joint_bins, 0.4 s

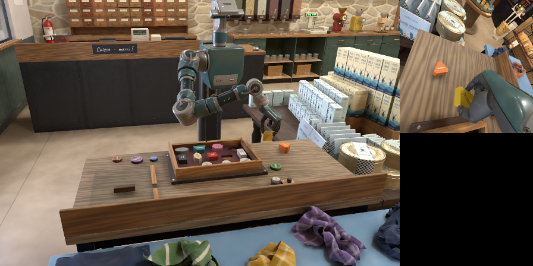R joints 58 18 -60 106 55 -86 16, 475 96 130, -7 -11 -99, 54 83 -13, 20, tips 15 23 124, 15 70 125, 7 45 62, -10 43 56, -22 42 51. Torso joints 743. Base. Camera 1646 -576 699, -88 26 -40, 28 96 1

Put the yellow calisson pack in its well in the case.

107 165 137 192 106 102 195 13 128 128 128 128 128 128 128 128 128 128 128 128 128 128 128 128 128 128 128
